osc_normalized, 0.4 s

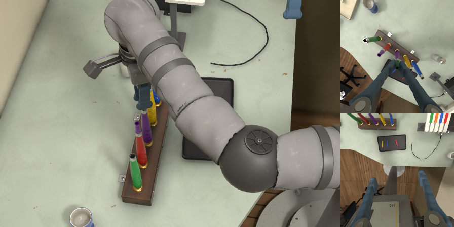R 327 -94 424, 0 0 -100, 10 -99 0, 124. L 608 45 218, 0 0 -100, 36 -93 0, 8. Camera 472 680 1139, 7 -55 -83, -100 -8 -3

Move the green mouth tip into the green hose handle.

[0.000, 0.000, 0.000, 0.000, 0.000, 0.000, -1.00, 0.023, 0.211, 0.293, 0.000, 0.000, 0.000, 1.00]
